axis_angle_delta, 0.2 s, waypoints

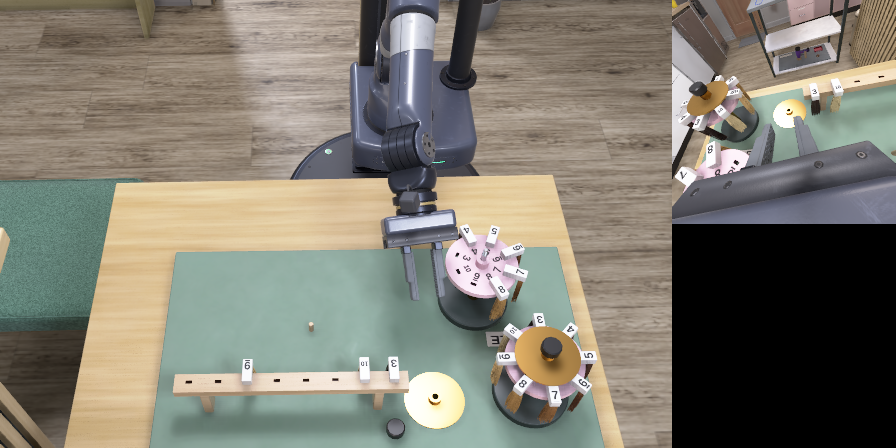R 695 -11 156, 82 12 -56, 14 -99 0, 30. Base. Camera 1304 -160 1144, -60 1 -80, 1 100 0

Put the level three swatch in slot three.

position: 4.4 -2.6 -0.5; rotation: -0.01 -0.05 -1.00 4.0
base: 0.0 0.0 0.0
